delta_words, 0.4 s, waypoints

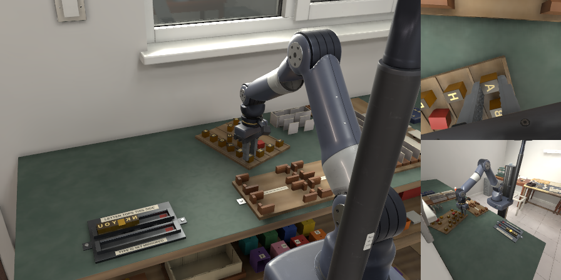R 139 694 1097, 0 100 0, -74 1 -67, 23. Base. Camera 728, 1 50 86, 100 -1 0

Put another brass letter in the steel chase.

R left 20 up 55 near 19 cw 5 close 23 B500500500
